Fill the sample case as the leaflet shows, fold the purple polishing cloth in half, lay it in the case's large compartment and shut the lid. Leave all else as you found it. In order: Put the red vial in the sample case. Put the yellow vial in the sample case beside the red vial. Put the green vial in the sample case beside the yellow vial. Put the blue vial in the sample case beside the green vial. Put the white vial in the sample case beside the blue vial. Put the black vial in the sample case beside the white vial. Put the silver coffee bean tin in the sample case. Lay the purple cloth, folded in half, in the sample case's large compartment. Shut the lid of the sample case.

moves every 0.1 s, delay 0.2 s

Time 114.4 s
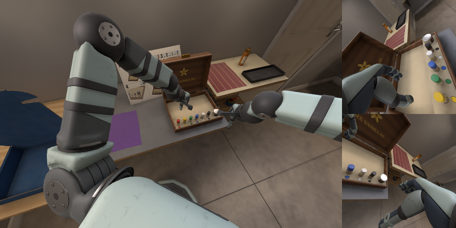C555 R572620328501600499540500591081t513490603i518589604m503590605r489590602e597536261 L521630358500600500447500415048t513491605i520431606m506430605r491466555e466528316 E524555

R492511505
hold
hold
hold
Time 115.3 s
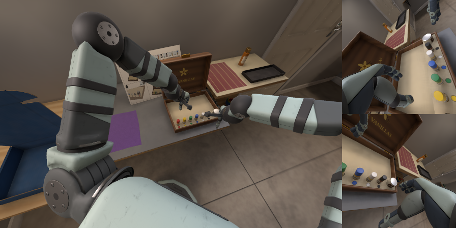C555 R565630334501600500540500591081t513490603i518589604m503590605r489590602e590542270 L520630358500600500447500415048t513491605i520431606m506430605r491466555e465528316 E524555

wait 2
Li500499500
Lt500503501i499495501m499507498
Lt500510501i497488501m498524486
Lt500516499i495484499m499530470
Lt500515498i495487497m501524466
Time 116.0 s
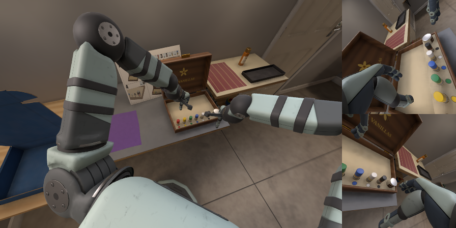C555 R565630334501600500540500591081t513490603i518589604m503590605r489590602e590542270 L520630358500600500447500415050t513493605i519427606m505435604r491466555e466528316 E524555

Lt500510498i496493498m501510475
Lm501503486
Lm500500493
hold
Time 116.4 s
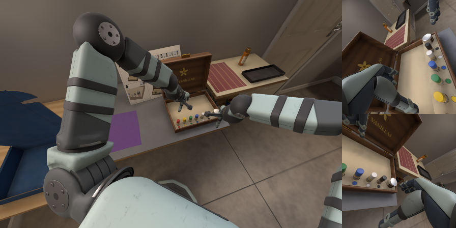C555 R565630334501600500540500591081t513490603i518589604m503590605r489590602e590542270 L520630358500600500447500415058t513509604i514413605m505463569r491466555e466528316 E524555

hold
Ri499500500m500489500r500496501
Ri497500500m500467492r500476499
Ri496500500m501452473r501449481
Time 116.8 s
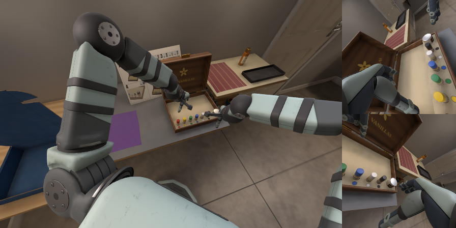C555 R565630334501600500540500591081t513490603i518589604m503589605r489590602e590542270 L520630358500600500447500415060t513510603i513411604m505463563r491466555e466528316 E524555

Ri496500500m502461461r502451459
Rm502480466r503472459
Rm501495482r502493472
hold
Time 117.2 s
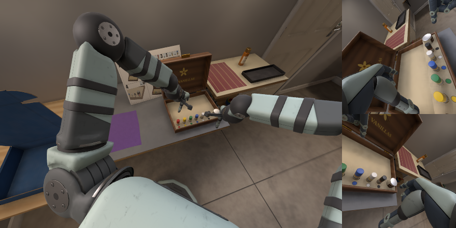C555 R565630334501600500540500591061t513490603i513588604m505539574r491536574e590542270 L520630358500600500447500415060t513510603i513411604m505463563r491466555e466528316 E524555

Rr500500495
B500500502
B499501508
B498503519
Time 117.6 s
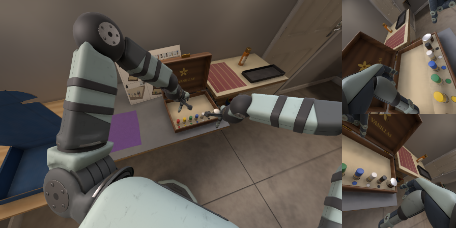C555 R565630334501600500540500591060t513489603i513588604m505537563r492534556e590542270 L520630358500600500447500415060t513510603i513411604m505463563r491466555e466528316 E524555

B497505531
B496506542
R497499499500500500500 B495507552
B494509560
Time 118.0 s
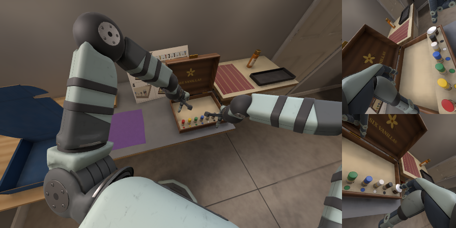C555 R565630334500600500540500591060t513489603i513588604m505537563r491534555e591542269 L520630358500600500447500415060t513510603i513411604m505463563r491466555e467528316 E524555

B493510566
B492510571
B492510575
B492511578
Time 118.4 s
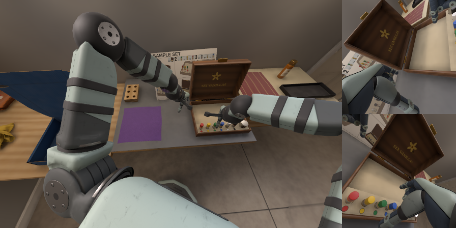C555 R565630334500600500540500591060t513489603i513588604m505537563r491534555e592542267 L520630358500600500447500415060t513510603i513411604m505463563r491466555e469528316 E524555

B492511578
B492511576
B492510572
B493510567
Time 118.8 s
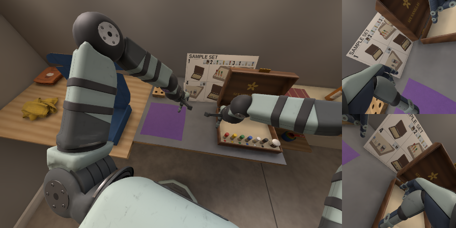C555 R565630334500600500540500591060t513489603i513588604m505537563r491534555e593542267 L520630358500600500447500415060t513510603i513411604m505463563r491466555e469528316 E524555

B494509561
B494508553
B495506544
B497504533
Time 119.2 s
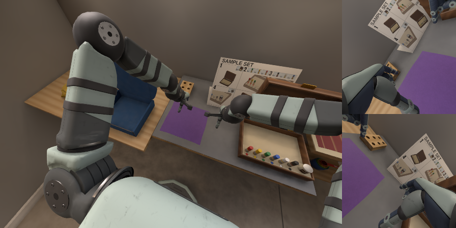C555 R565630334500600500540500591060t513489603i513588604m505537563r491534555e592542268 L521630358500600500447500415060t513510603i513411604m505463563r491466555e468528316 E524555

B498503522
B499502510
hold
hold
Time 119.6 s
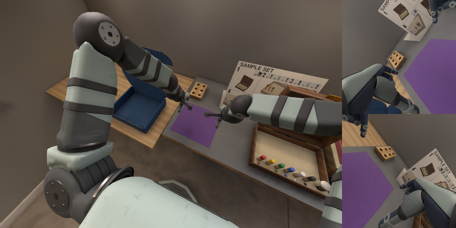C555 R565630334500600500540500591060t513489603i513588604m505537563r491534555e591542270 L521630358500600500447500415060t513510603i513411604m505463563r491466555e467529316 E524555

R500508500t500502501i500497501 L502508499t500498501i499507502 B500500500
R499517501t500505501i500494501 L502516500t500495501i499510501
R499521502t500509501i500491501 L502520502t500492501i500512501
R499521503t500511501i500490500 L503521503500501500500t500489501i500511500
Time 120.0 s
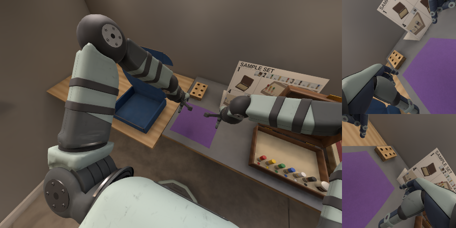C555 R565632335500600500540500591058t513490603i513586605m505537563r491534555e590543271 L521632358500600500447499415058t513509604i512415605m505463563r491466555e466530317 E524555

R500522502500501500500t500510501i500494499 L503522502t500491500i500504500
R500522501t500506499 L503521501t500494499i500504500
R500522501t500505499i500501499 L502521500t500495499i500503500
R499522501500500501500t500502499i500498499 L501521500t500501500
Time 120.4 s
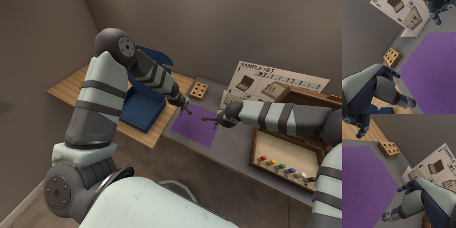C555 R565642336500600500541500591040t513503606i513573606m505537563r491534555e589549274 L522642359500600499447499415040t513497605i512426605m505463563r491466555e470536320 E524555

R499521500t500503500i500496500 L501521500t500495501i500508500m500500499r500500499
R500521499t500503500i500497500 L501521499t500499500i500501500m501500500r500500501
R500517499t500504500i500496500m500500499 L500517499t500498500
R499512499t500499500i500499500 L499512499r500500501
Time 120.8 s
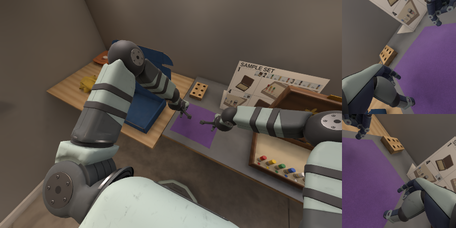C555 R565653337499600499541501591034t513507605i513571605m505537563r491534555e588558277 L523653360500600499447499415033t513494605i512433606m505463562r491466555e474546323 E524555

R499510498t499500500i500499500 L499509499t500498500
R500509498i500501500 L500508499i500504500m499500500r500500499
R500505499t500501500 L500505498t501493499i501510499m499500498r500500498
Ri500502500 Lt500500499i500499500m499500500r501500500
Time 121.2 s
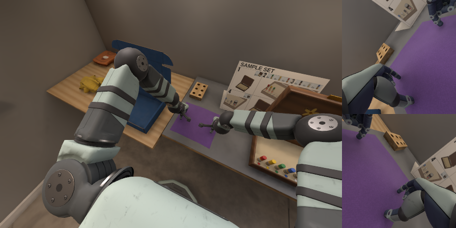C555 R565658337499600500541501591033t513507605i513569605m505537562r491534555e587561278 L523657360500600500447500415034t513493605i512430605m506463562r491466556e475549324 E524555

L500502499t500501500r500500501
Li500496500m500500501r500500501
Rt500501500i500498501 Lt500498500i501501500
R500503499499500500500t500504500i500496501 Lt500499500
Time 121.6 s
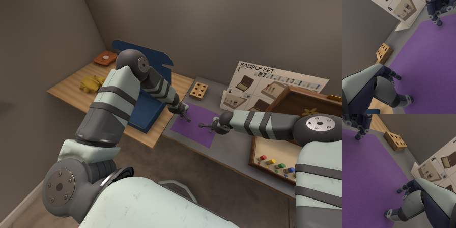C555 R565658338500600501541500591032t512508605i513569605m505537562r491534555e587561279 L523658361500600500447500415031t513492605i512433605m505463562r491466556e475550325 E524555

R500502499 Lt500493500i501507500m500500499r500500499
Rt500504500i500497500 Lt500488499i501512499m500500497r500500497
Ri501495499 Lt501484498i502515498
Rt500508499i501490498m500500499r500500498 Lt501485497i502515497m500500497
Rt501513498i502484497m500500497 Lt501492499i501510499m500500497r500500498
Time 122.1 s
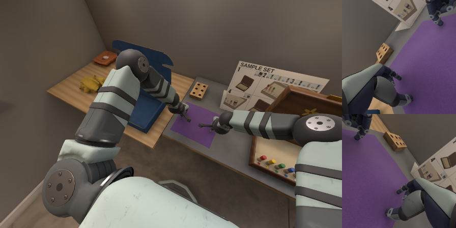C555 R565658338500600501541499591028t512511605i512567606m505537562r491534555e587561279 L523658361500600500447500415026t513488605i513436605m505463561r491466554e475550325 E524555

R500502497t501515498i502484498r500500497 Lt500496500i499503500r500500498
Rt501512498i501491499m500500497 Lt500500501i499499501m500500497r500500498
Rt501508499i500498500m500500497r500500498 Lr500499498
Rt500505500i499501501r500500498 Lm500500499
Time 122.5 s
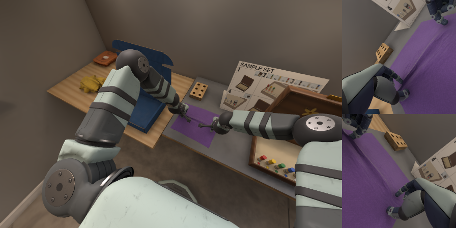C555 R565658337500600500541500591015t513517604i514553603m505537559r491534553e587561279 L523658361500600500447500415008t513477603i514449604m505463557r491466552e475550325 E524555

Rt500502500i499503501m500500497r500500498 Lm500500502r500499500
Rt500504500i499500501m500500499r500501498 Lt500498500i500500501r500500502
Rt501510498i501495499 Lt500494499i500505499
Rt501514497i501491497m500501499r500501499 Lt501489497i501510497m500500499r500500499
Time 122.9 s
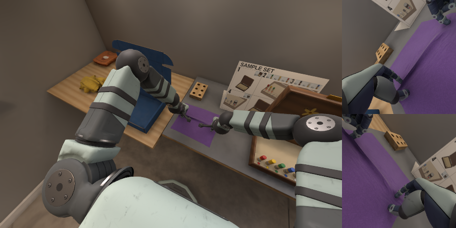C555 R565658337499600499541501591011t513520604i514552604m505537556r491534550e587561279 L523658361500600500447500415009t513477604i514448604m505463556r491465550e475550325 E524555

Rt501514497i501490497m500501498r500501498 Lt501488497i502511497m500500498
Lt501489497
Rt501508498i501496499m500500498r500501498 Lt500493498m500500498r500499498
Ri501496499 L499500499t500493498i500506498m500500498
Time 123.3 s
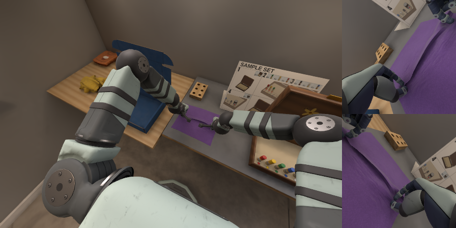C555 R565658337499600499541501591000t513530602i514543602m505538554r491536548e587561279 L523658360500600500447500415000t514470602i515456603m505463556r491465550e475550325 E524555

Rt501508498i501495499 Lt500492498r500499498
Li501507498m500499498
R501500499t500508497i501494498 Lt500492498
Rt500509497i501494498 L499500500t500491497i501508497r500500499
Rt500509497 Lt500490497i501508497
Ri500493497
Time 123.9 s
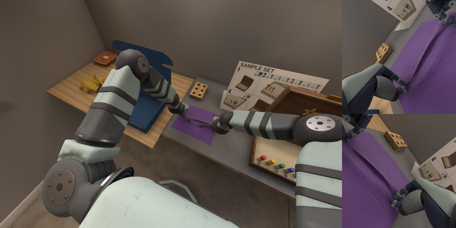C555 R565658337500600500541500591000t514531603i515543603m505537553r491536547e587561279 L523658360500600500447500415000t514469603i515457603m505462553r491464547e475550325 E524555

Rt500509497
Ri501493497 Li502509497
L499500499
Lt499489496i501509496
Li500508496
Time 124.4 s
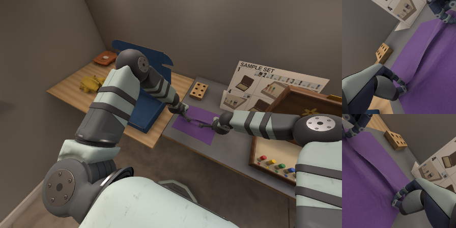C555 R565658337500600500541501591000t513533602i515541603m505537553r491536547e587561279 L523658360500600500447500415000t515469603i515457604m505462552r491464547e475550325 E524555

hold
hold
R499499499t501508498
Lt502491497
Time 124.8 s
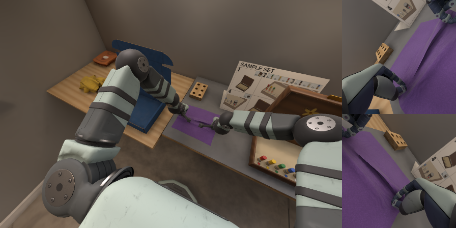C555 R565658337500600499541501591000t513533602i515541603m505537553r491536547e587561278 L523658360500600500447500415000t512466603i515459603m505462552r491464547e475550325 E524555

R499498499e503504499 L500498499
R500498499t501508497i501493497e502504500
R500498499 L500497499
R500496499t501508497 L500496499
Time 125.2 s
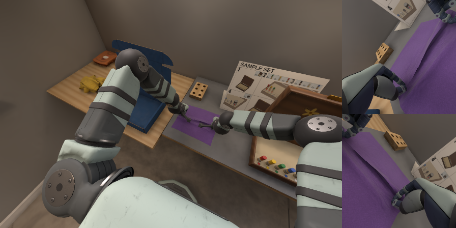C555 R565658337500600500541501591000t513534603i515542603m505537553r491536547e588562278 L523658360500600500447500415000t512466603i515459603m505462552r491464547e475550324 E524555

R500494499t500498502i499504503m500499510r500497509 L500494499
R500492499t500500502i499502503 L500492499
R499489499t500501501i500500501 L499489499t500501502i499496503m500501510r500502509
R499487499t500504500i500497499 L499487499t501499502i500498502
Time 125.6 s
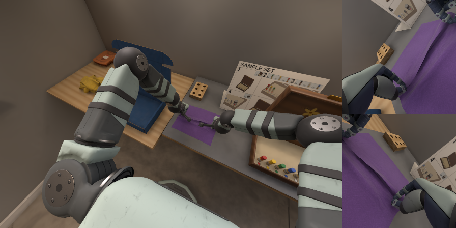C555 R565656337500600500541501591000t512533604i514544605m506536558r492534551e588561278 L523656360500600500447500415000t512466603i515459603m505462552r491464547e475548324 E524555

R500488499t501505498i501494498m500501500r500501500 L500488499t501498501i500501500
R500493499t501510496i502489496m500500498r500500498 L500493499i500502500
Rt501504498i501494498m500500497r500500497 Lt501494498i501507498m500500499r500500499
Rt501503499i501496499 L500500499t501496498i501505498m500500497r500500497
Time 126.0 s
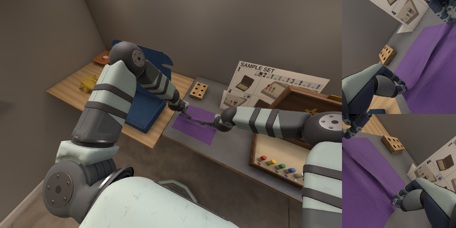C555 R565651337500600500541500591000t512535604i514544605m505537562r491534555e588557277 L523651360500600500447500415000t512467605i514457605m505463562r491466555e474545323 E524555

Rm500500497r500500498 L500499499t501495498i501505498
R499498499t501503499r500501498 L499497499m500500497r500500498
R499496499m500500498 L499496499r500499498
R499496499t500503499 L499497499
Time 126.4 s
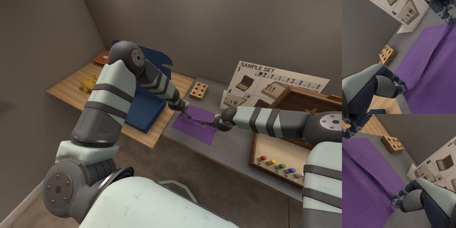C555 R565651337500600499541501591000t513534604i514543605m505537558r491534552e588557277 L523651360500600500447499415000t512466604i514457605m505463559r491466553e473544323 E524555

Lm500500499
Lt501496499
hold
Ri500497499
R500500499t500499500i499502500m500500501 Lt500501499i500499500m500500501
R500501499t500488500i499513501m500500503r500500502 L499500498t500512501i499487502m500500503r500501502
R501501500t500480500i498524501m500500505r500499504 L499501498t500520500i498477501m500500504r500501504
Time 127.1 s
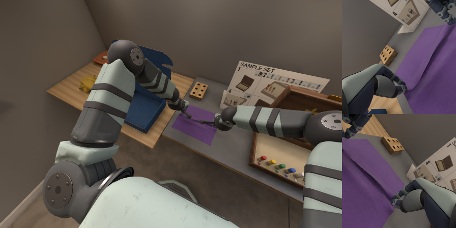C555 R565650337500600500541501591000t512534604i514543605m505537557r491535551e588556277 L523650360500600500447499415000t512466604i514458605m505463557r491465551e473544323 E524555

R501501500t500480500i499521500 L500502498t500520500i499478500m500500504r500501504
R501501500t500487500i499513499 L500502499i499486499m500500502
R501501500t500495500i500504499 Lt500506500m500500501
R500501500 L499501498
